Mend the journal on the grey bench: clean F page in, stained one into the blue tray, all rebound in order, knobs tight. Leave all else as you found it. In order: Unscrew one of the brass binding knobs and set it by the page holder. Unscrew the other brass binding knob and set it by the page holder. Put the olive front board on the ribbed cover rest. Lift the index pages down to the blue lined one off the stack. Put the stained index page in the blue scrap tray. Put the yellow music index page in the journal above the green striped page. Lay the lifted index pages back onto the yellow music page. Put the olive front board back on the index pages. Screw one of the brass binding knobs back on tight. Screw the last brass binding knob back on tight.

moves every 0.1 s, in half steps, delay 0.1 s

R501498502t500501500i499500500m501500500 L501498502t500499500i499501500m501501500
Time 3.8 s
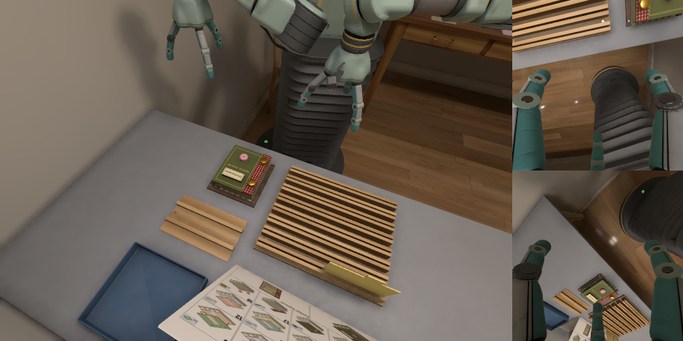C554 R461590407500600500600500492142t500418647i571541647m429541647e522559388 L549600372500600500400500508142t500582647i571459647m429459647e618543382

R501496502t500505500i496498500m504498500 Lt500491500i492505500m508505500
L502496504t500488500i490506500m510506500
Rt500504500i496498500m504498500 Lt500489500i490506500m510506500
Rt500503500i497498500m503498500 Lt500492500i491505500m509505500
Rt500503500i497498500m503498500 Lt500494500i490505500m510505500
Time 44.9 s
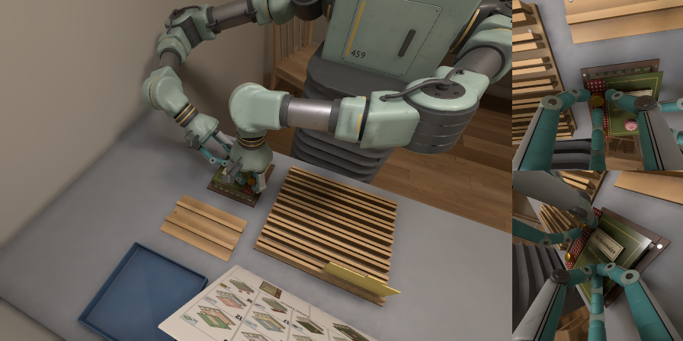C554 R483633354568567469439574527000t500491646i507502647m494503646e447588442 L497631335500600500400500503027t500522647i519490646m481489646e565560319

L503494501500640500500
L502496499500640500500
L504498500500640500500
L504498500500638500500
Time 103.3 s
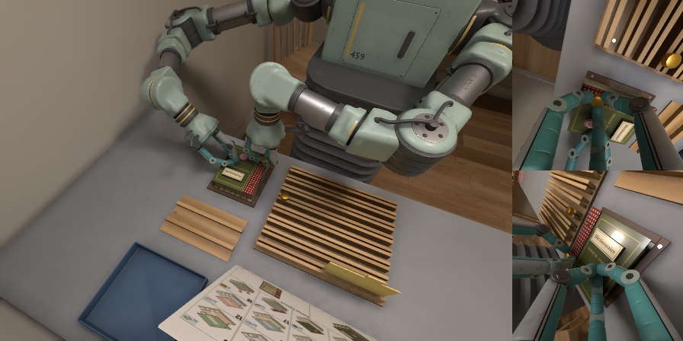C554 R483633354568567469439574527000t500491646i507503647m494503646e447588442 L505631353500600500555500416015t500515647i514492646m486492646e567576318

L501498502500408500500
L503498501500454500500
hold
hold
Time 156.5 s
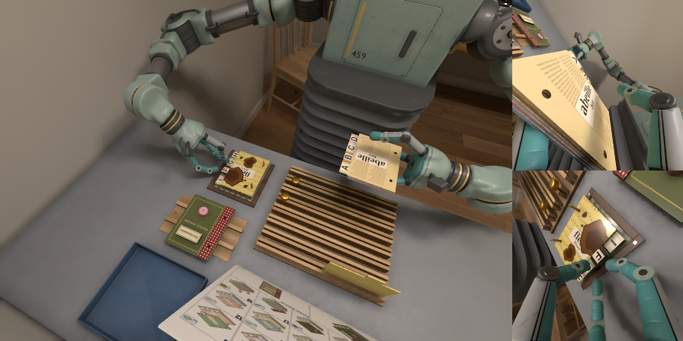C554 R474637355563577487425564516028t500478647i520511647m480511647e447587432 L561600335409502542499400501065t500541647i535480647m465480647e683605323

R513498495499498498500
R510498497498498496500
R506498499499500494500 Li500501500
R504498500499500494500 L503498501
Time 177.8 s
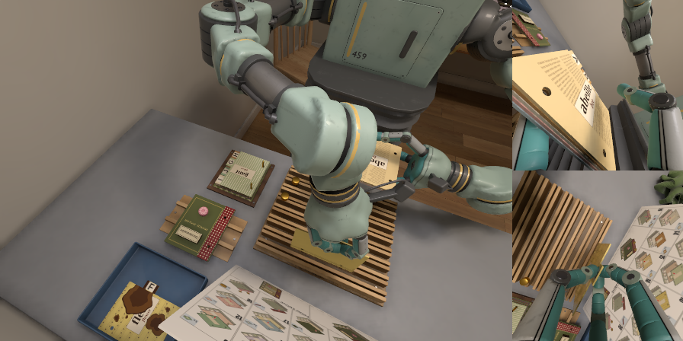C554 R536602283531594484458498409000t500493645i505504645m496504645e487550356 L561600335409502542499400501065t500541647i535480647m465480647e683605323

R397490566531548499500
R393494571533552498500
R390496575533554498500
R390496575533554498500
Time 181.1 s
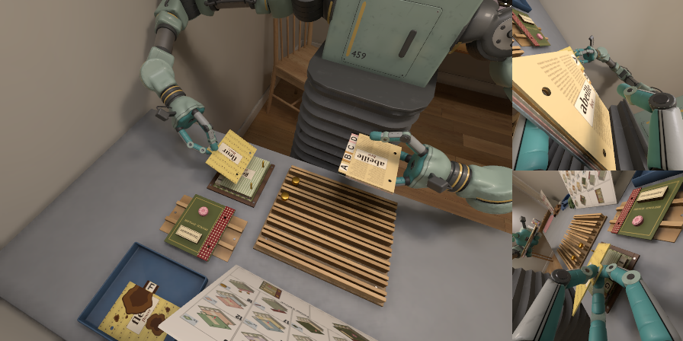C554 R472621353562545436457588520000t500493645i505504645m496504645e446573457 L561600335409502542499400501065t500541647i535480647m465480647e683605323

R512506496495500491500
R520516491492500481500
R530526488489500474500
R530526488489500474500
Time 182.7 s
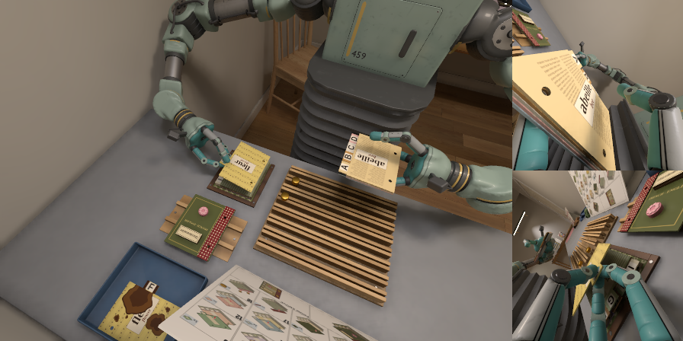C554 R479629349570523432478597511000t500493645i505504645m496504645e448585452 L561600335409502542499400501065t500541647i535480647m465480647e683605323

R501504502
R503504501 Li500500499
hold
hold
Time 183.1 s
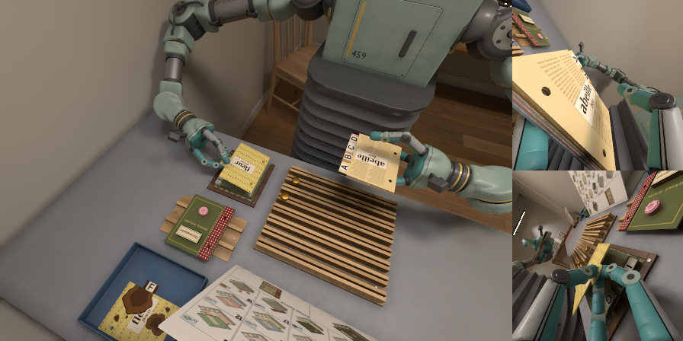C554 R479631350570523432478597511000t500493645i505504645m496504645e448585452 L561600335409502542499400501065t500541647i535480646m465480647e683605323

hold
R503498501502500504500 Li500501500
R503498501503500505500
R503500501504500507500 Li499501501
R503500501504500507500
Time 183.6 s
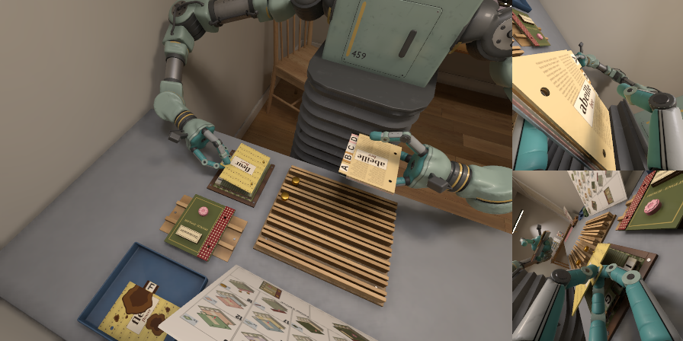C554 R479631349570525433477597511000t500493645i505504645m496504645e448585452 L561600335409502542499400501066t500541647i535480646m465480647e683605323

R504504500504500507500
R504504500503500505500t500526481i468481469m532480468
Rt500510495i487492492m513492492
Rt500499500i501500500m499500500 Li500501500
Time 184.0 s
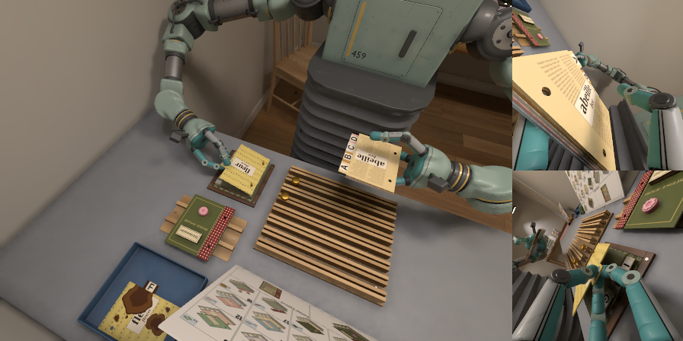C554 R479632349569529433473595514000t500493645i505504645m496504645e448584452 L561600335409502542499400501065t500541647i535480647m465480647e683605323

Rt500498500i501501500m498501500
Rt500497499i502501499m498501499
Ri502501499m498501499
hold
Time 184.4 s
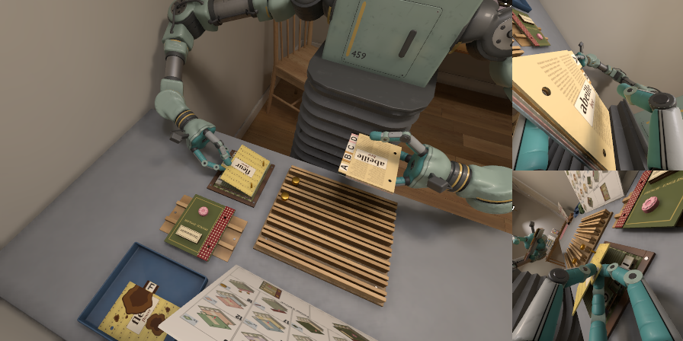C554 R480632349568529433473595514003t500490646i507506646m493506646e448584452 L561600335409502542499400501065t500541647i535480647m465480647e683605323

hold
R499498503
R493502504510496497500t500501500
R487508505518490495500
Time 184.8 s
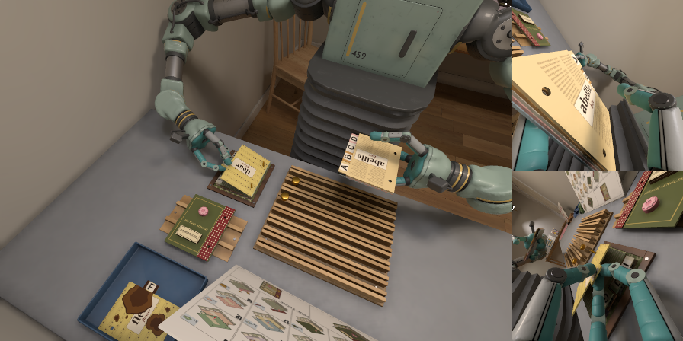C554 R480632349569529433473595514006t500488645i509506645m492507645e448584452 L561600335409502542499400501065t500541647i535480647m465480647e683605323

R486508503523484501500
R487510500522480511500 Li500501499
R490508498518478520500
R491510500517478523500
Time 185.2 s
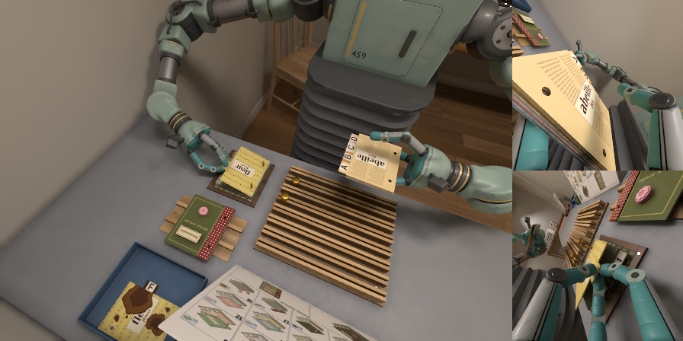C554 R477634350573535441472594521006t500489645i509506645m492507645e447584447 L561600335409502542499400501065t500541647i535480647m465480647e683605323

R492508502515480524500
R492506502514484522500
R495504503509488518500
R493502504508490514500t500501500 Li501501500
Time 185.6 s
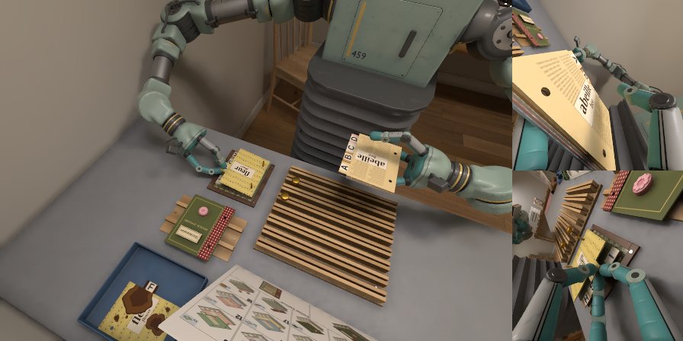C554 R475637350574552456456586526006t500489645i509507645m492507645e445581441 L561600335409502542499400501065t500541647i535480646m465480647e683605323

R492500506505494509500
R488494507505496509500t500496500i504502500m495502500
R483484507508492514500t500488501i511505501m489505501 Li500501501
R478472505511486521500t500487501i511505501m488505501
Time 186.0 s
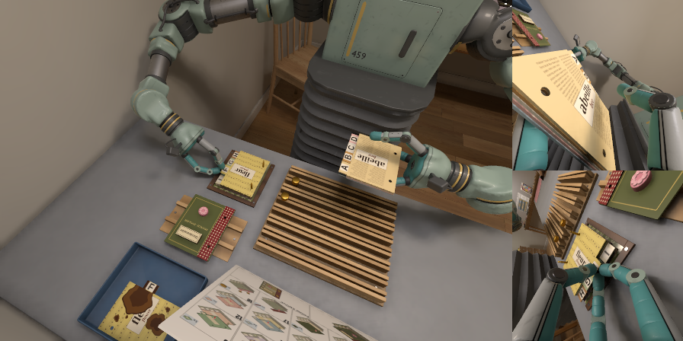C554 R474638351572558461449581527006t500489645i509507645m491507645e445580439 L561600335409502542499400501066t500541647i536480646m465480647e683605323

R483476502509488518500i509504501
Rt500496501
hold
Li499501500
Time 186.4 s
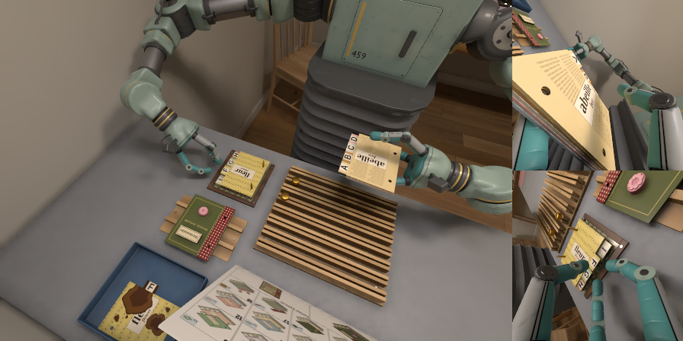C554 R470635352568567469440575528030t500477646i520511646m480512646e444576437 L561600335409502542499400501066t500541647i536480647m465480647e683605323

hold
R501494502t500496500i504502500m496502500 L496496505
R500478504495498491500t500487500i511506500m489506500 L468492513
R499462507491498482500t500484500i514508500m486508500 L435488523499500498500i500500499
R498450508487500475500e499494507 L411484529
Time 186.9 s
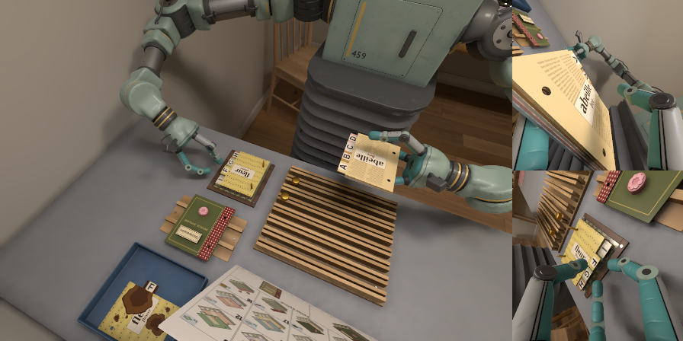C554 R470634352568567469439575528035t500474647i522513646m478513646e444576437 L560600335409502542499400501065t500541647i535480647m465480647e682605323

R496448509489500474500 L403484531
R496446509489500474500 L404482533
R498446508489500474500 L406482532500498500500e395468431
R499448507489500474500 L411482532i499501500e396456433
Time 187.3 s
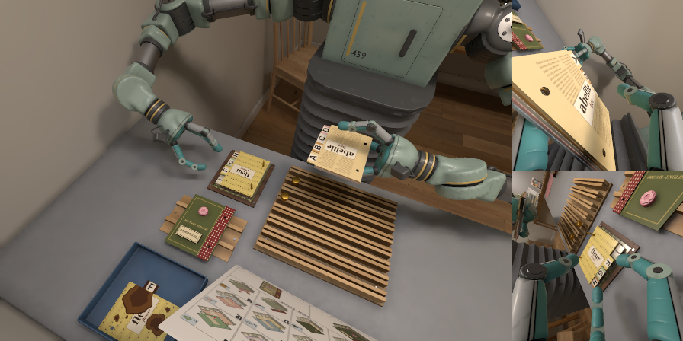C554 R470625353578553465452585522064t500460647i535520646m465520646e444575439 L543598340409503542498400501066t500541647i535479646m465480647e666605312

R499450507489500474500 L413484533e395474452
R499450507489500474500 L413484533e392514481
R500448509489500474500 L409484533e388546503
R500448509489500474500 L406482532499498498500e384556517
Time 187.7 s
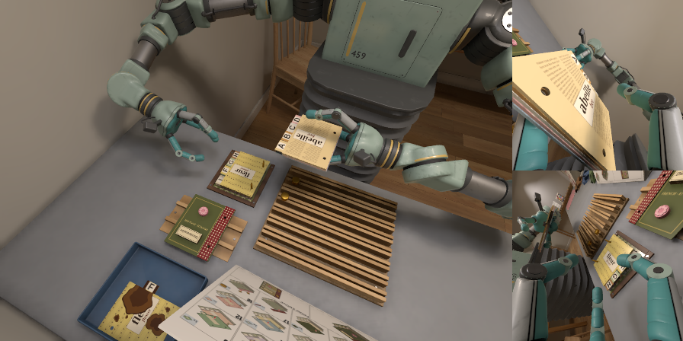C554 R469616354585537462466593515065t500460647i535520646m465520646e444576440 L526595346409502542498400501065t500541647i535479646m465480647e647601303

R500448509488500473500 L406482532e384548521
R499448507486500474500 L406482532e385536523
R499450507486500474500 L408484531500498500500i500502500e390524523
R501454506489500474500 L416484529e399514522
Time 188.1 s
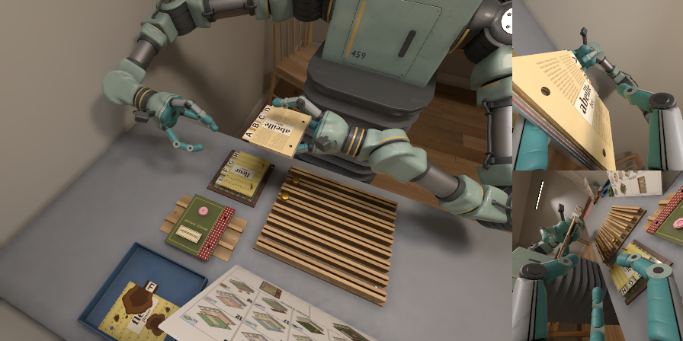C554 R469607355589520460482598508065t500459647i535520646m465520646e444576441 L509593351409503542497400502065t500541647i535479646m465480647e627610307

R503456505489500474500 L426484526500498500500e413506519
R508446502492500481500 L442488519
R515434499 L460490515
R526444493 L480494509
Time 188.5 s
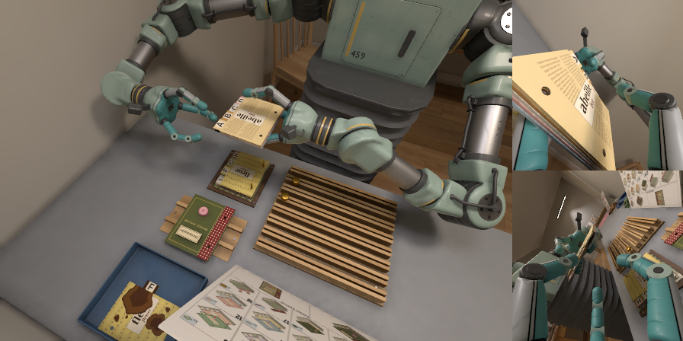C554 R468598356591504459497600501065t500460647i535520646m465520646e445577442 L494591356409503541497400501065t500541647i535480646m465480647e611612310

R535466488 Li500501501
R545488483
R554496478
R561498474
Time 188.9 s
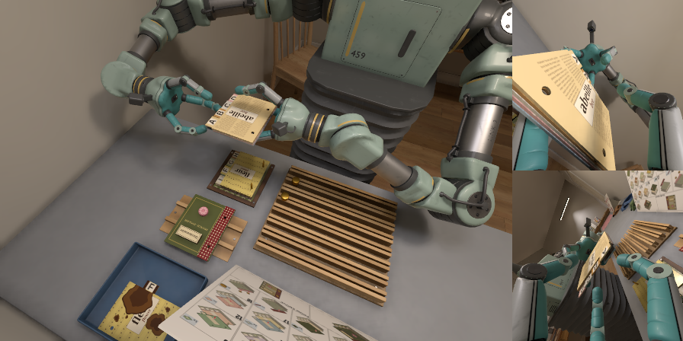C554 R473591354591503459498600501065t500459647i535520646m465520646e444575443 L492590357409503541497400501065t500541647i535480647m465480647e608612311

R564498475 Li499500500
R564498475 Li499500499
R564496475
R563498473e499506478
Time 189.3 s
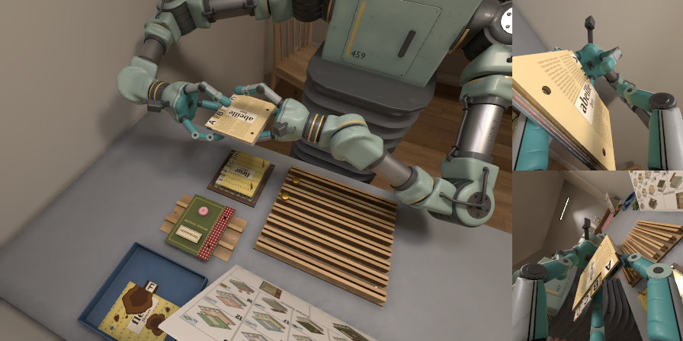C554 R484592349591503459498600501065t500459647i535520646m465520646e444577442 L492590357409503541497400501065t500541647i535480647m465480647e608612311

R561496474e499504478
R547496482 Li500501500
R525492491
R509490500
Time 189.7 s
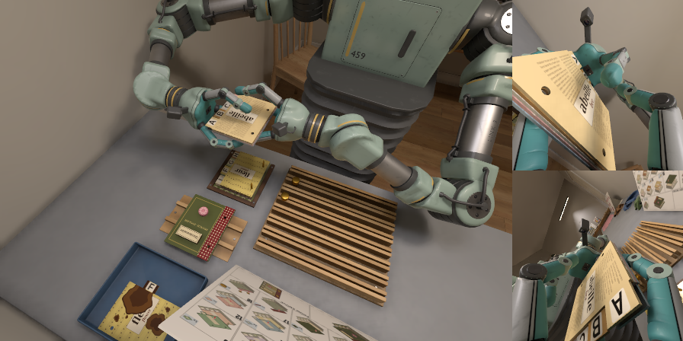C554 R494591345591502459498600501065t500459647i535520646m465520646e444578439 L492590357409503541497400501065t500541647i535479647m465480647e608612311

R503488501
R503488501 Li500501500
R503490501 L503500501
R503492501i500500501 L503504501m501500500
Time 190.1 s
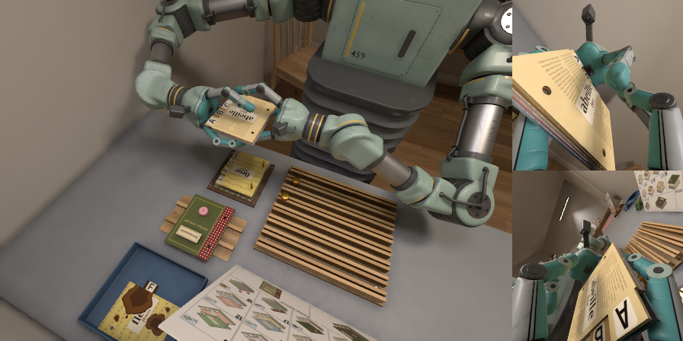C554 R495590345591502459498600501065t500459647i535520646m465520646e444577439 L492590357409503541497400501065t500541647i535480647m465480647e608612311

R503492501 L503506501i500499500
hold
R504494503 L505502502
L527500490
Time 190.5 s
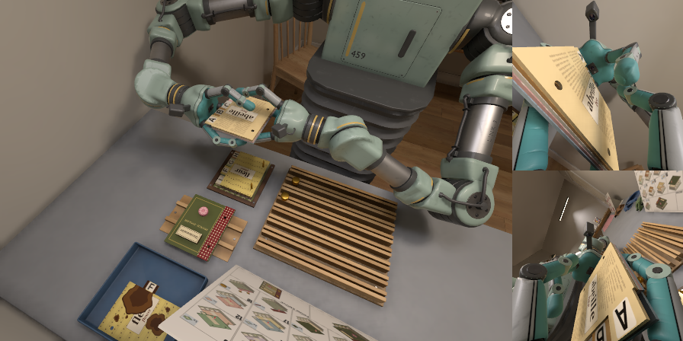C554 R495589344591502459498600501065t500459647i535520647m465521646e444577439 L491591357409503541497400501065t500541647i535480647m465480647e608613311

L556500477
Rm500498501 L580498466
R504496500 L589496464
L589496464e596466467
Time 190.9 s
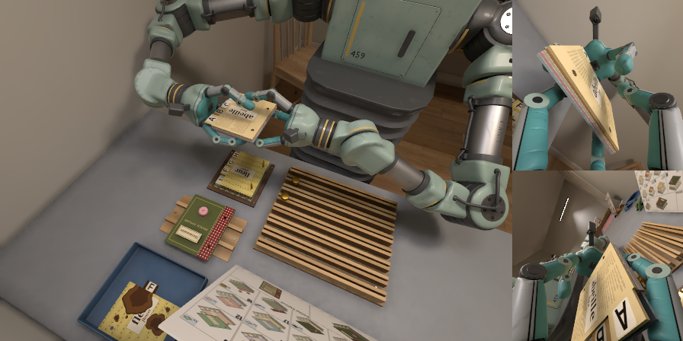C554 R494589345591502459498600501065t500459647i535520647m465521646e444577439 L497592354409503541497400502065t500541647i535480647m465480647e616612309

Rm501498500 L585496464e594456468
L564496475e569462477
L535496488500500500500e536478487
Rm501498499
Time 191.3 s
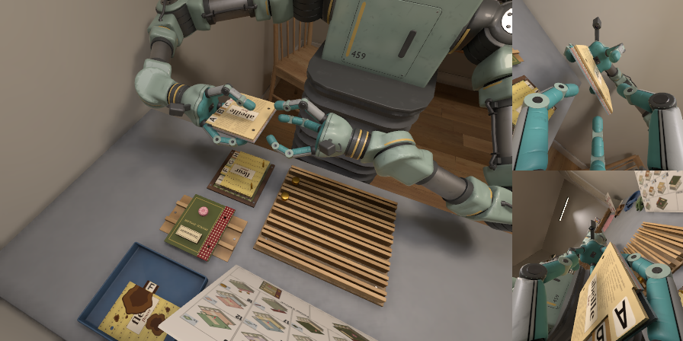C554 R495589344591503459498600501065t500459647i535520647m465520647e444577439 L513592347409503541497400501065t500541647i535480647m465480647e633607304

hold
hold
hold
hold
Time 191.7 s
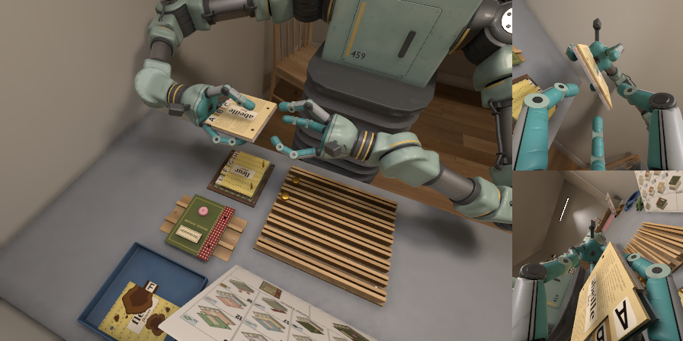C554 R494589345591502459498600501064t500459647i535520647m465520647e444577439 L514592346409503541497400501065t500541647i535480647m465480647e634606304

R504518498502498504500m500499500 L512504493489500479500t500497500i497502500m503502500
R503540496505498504500 L519510485479500457500t500488500i490506500m510506500
R502558495506498506500 L525514475471500438500t500488500i490506500m511506500
R503560496506500506500 L525516475471500434500t500488500i490506500m511506500e472360447
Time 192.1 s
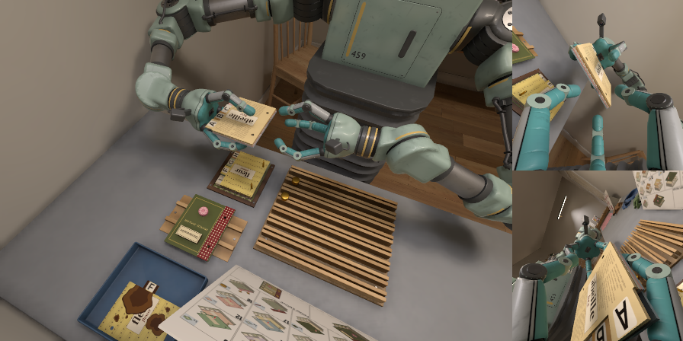C554 R495594344591505459496600503065t500459647i535520647m465520647e444578438 L516594345411520540482402509053t500534647i530482647m470483647e634601301

R502560495506500508500m500500499 L525516475471500434500t500498499i497502499m504502499
R503558496508500507500 L526516477470500435500t500494498i492505497m508505497
R503558496508498507500m499500500 L525518475470500435500t500499500i499501500m501501500
R503558496506498508500 L523518476470500435500t500495499i495503498m506503498
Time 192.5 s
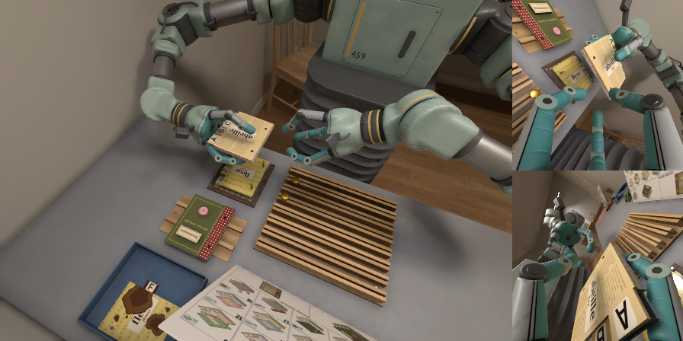C554 R494604343591509460493600506065t500459647i535520647m465520646e445581435 L520598341424555534449417523037t500528646i523486646m478487646e628577293

R502558495506500508500e504514478 L522520477471500434500t500493498i492505497m508505497
R503560496506500508500e504512478 L522520477471500434500t500501500i500500501m500500501
R503560496506500511500m501498500 L522520477471500434500t500498500i497502500m503502500
R502558499507500512500 L522520477470500435500t500504502i505497503m495497503
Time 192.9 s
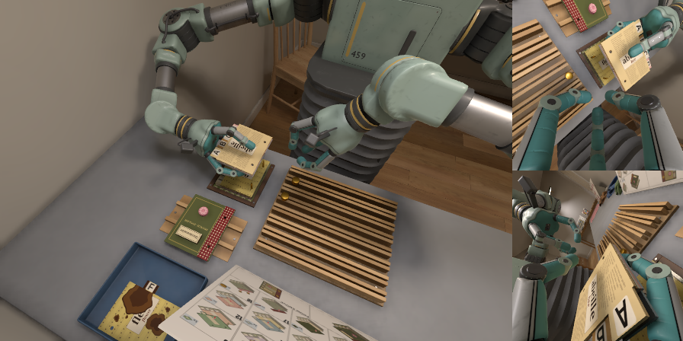C554 R494616342591515461488599510066t500459647i535520647m464521647e446584432 L525603335457588519419453536025t500522645i518490645m483490645e615556293

R502558499505500513500 L523520479470502435500t500501501
R504554500507500512500 L521522480471494438500i503498501
R504538500 L515520485483462455500t500500501
L510518493494422476500
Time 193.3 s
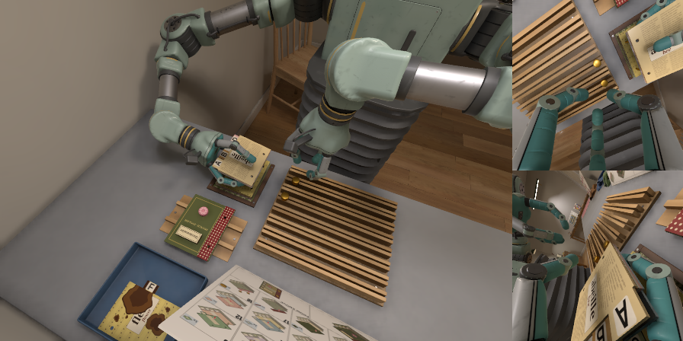C554 R494627342590523462481597514065t500459647i535520647m465521647e447587430 L529608331495600503408494539032t500524646i521488646m480488647e598540300

L505516497499394494500
Rm501498500 L504516500500386500500
L503516501498386501500
L504518503498384501500
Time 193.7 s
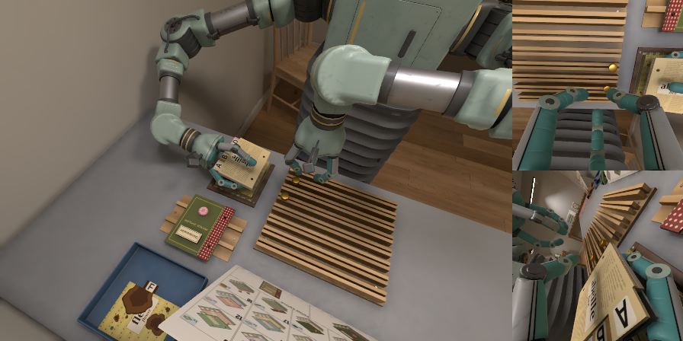C554 R494629342589524462480597514065t500459647i535520647m465520647e447587430 L530611330500600500402501479032t500524647i521488646m480488647e593541301

L502518504498384501500
L501516502500384500500
L503516501500384500500
L503516501500384500500
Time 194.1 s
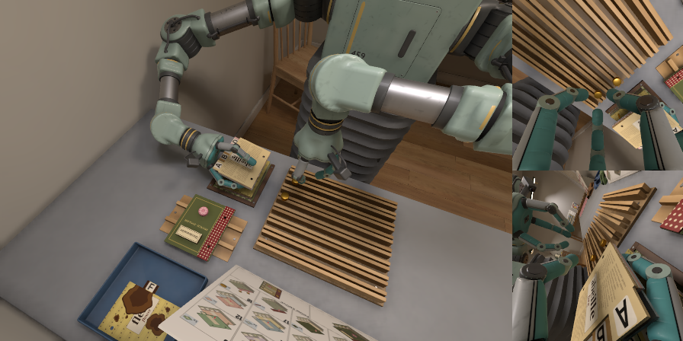C554 R494628342589524462480597514065t500459647i535520647m465520647e447587430 L530615330501600500439500421032t500524647i521488646m480488647e593547300

L503516501498384501500
L503516501500384500500
L503516501500384500500
L503516501500384500500e500554496
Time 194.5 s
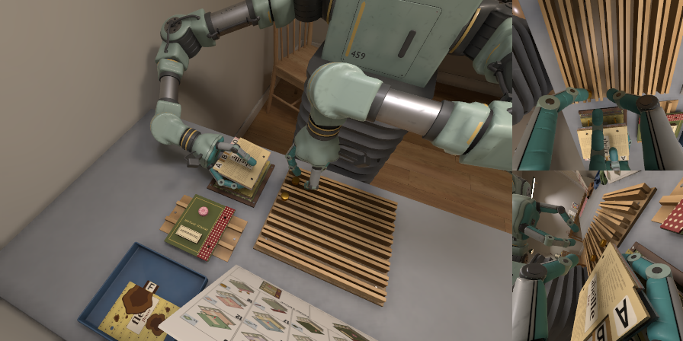C554 R494628342589524462480597514065t500459647i535520647m465520647e447587430 L530618330500600500506500400032t500524647i521488646m480488647e593553300

L504518503498384501500e499552498
Rm500499500e500500496 L504518503500384500500e499552503
L503518501500384500500e499550503
L503512501500390500500
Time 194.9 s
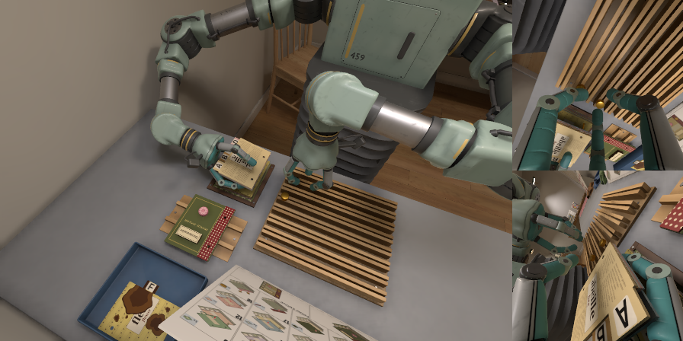C554 R494629342589524462480597514065t500459647i535520647m465520647e447588430 L530622330500600500569500428032t500524647i521488646m480488647e593562299

L503510501498422501500
hold
hold
Rm500499499
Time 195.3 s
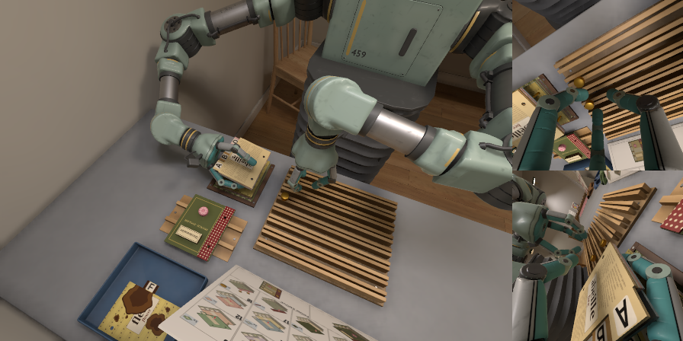C554 R494629342589524462480597514065t500459647i535520647m465520647e447587429 L530623330500600500593500464032t500524647i521488646m480488647e593568300

hold
hold
R501498502499502503500
R501500502
R501502502
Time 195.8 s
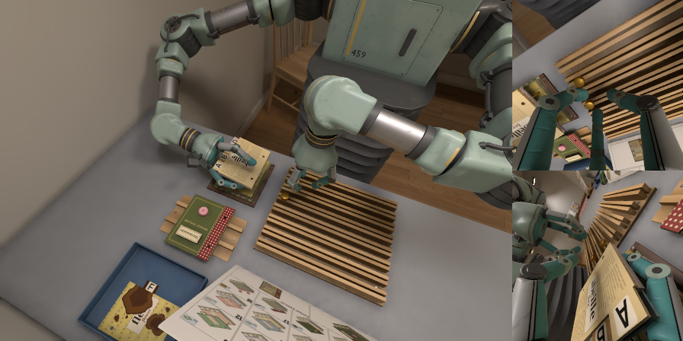C554 R494629342589524462480597514065t500459647i535520647m465520646e447587429 L530623330500600500593500463032t500524647i521488646m480488647e593568300

R503502501m500499500
hold
hold
R503500501
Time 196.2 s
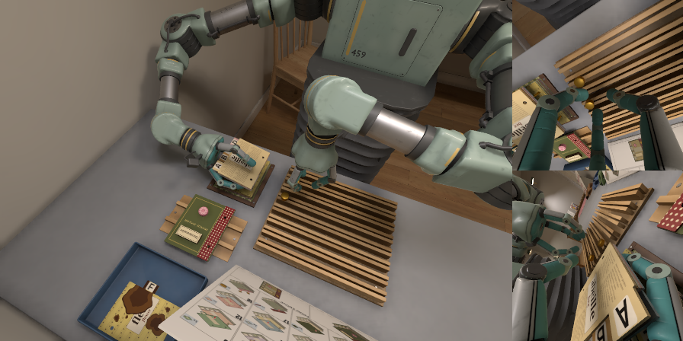C554 R494629342589525461479597514065t500459647i535520647m465520646e447587430 L530623330500600500593500463032t500524647i521488646m480488647e593568300

Rm500499501
R503502501
R503502501
R503504501m501499500
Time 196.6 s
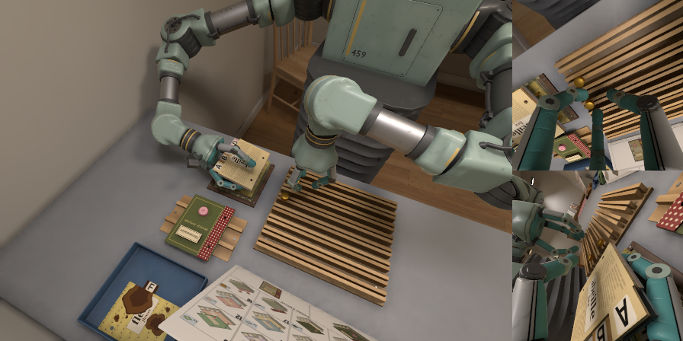C554 R494630342589525461479597514065t500459647i535520647m464520647e447587430 L530623330500600500593500463032t500524647i521488646m480488647e593568300

hold
R503500501
hold
hold
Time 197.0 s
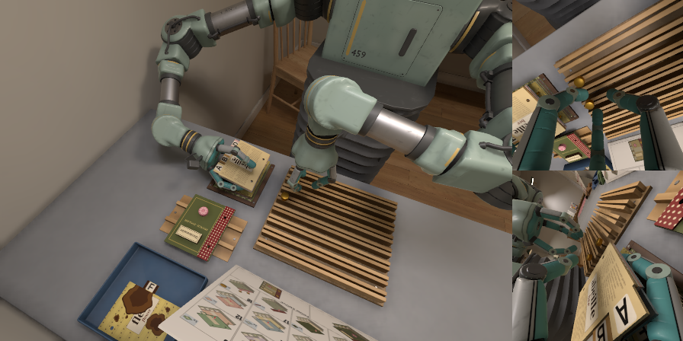C554 R494631342589525461479597514065t500459647i535520647m465521647e447588429 L530623330500600500593500463032t500524647i521488646m480488647e593568300

R501496502
R499498503
Rm501498499
R502498499
hold
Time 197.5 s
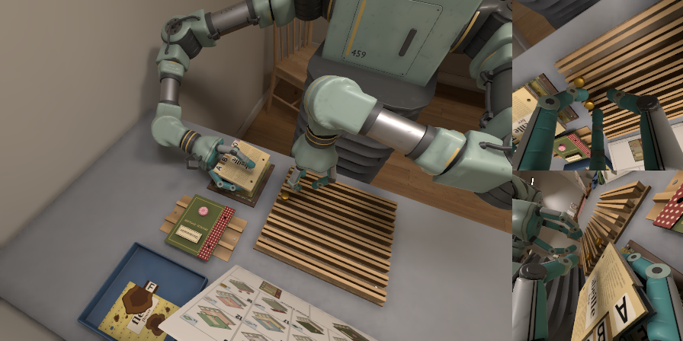C554 R494631342589525461479597514065t500459647i535520647m465520647e447588429 L530623330500600500593500463032t500524647i521488646m480488647e593568300

R507496496501500502500
R506498499
R508498502
R505498504501500502500m500499500
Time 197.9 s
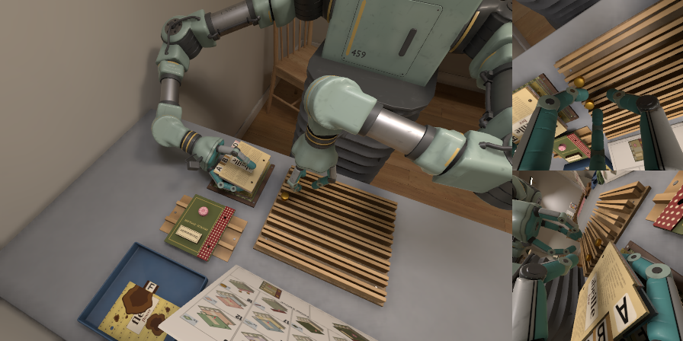C554 R494631341589525461479597514065t500459647i535520647m465520646e447588429 L530623330500600500593500463032t500524647i521488646m480488647e593568300

R503498505
hold
R500498504501500502500
R501498502
R500498500502500504500i500500499
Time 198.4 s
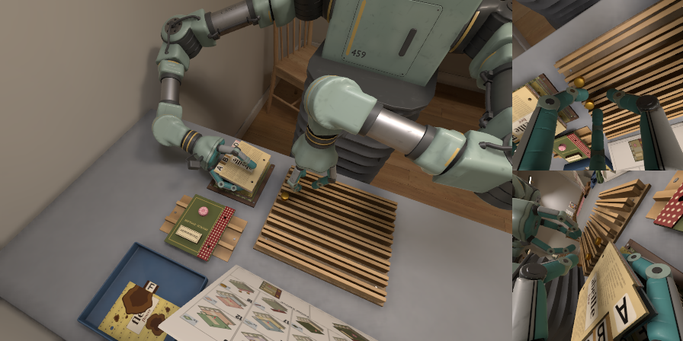C554 R494632342588526461478596515065t500459647i535520647m465520646e447587429 L530623330500600500593500463032t500524647i521488646m480488647e593568300

R501498497m499499500
hold
R504498498
R506498499501500502500
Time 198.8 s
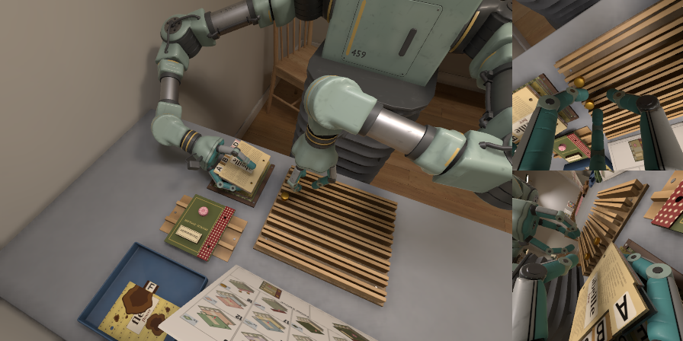C554 R494632342588528461477596516064t500459647i535520646m465520646e447587429 L530623330500600500593500463032t500524647i521488646m480488647e593568300

hold
R507498501
R506498503501500502500i501502501
R505498504
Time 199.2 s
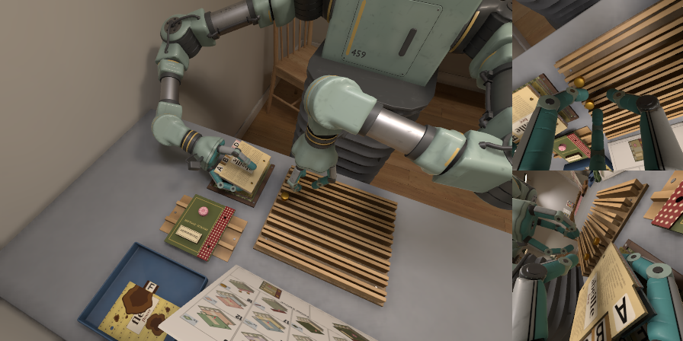C554 R494632341588528461476596516065t500459647i535519646m465520646e447587429 L530623330500600500593500463032t500524647i521488646m480488647e593568300

R504498503502500504500m500500501
R503500501
R503500501502500504500i499503500
Rm501499500
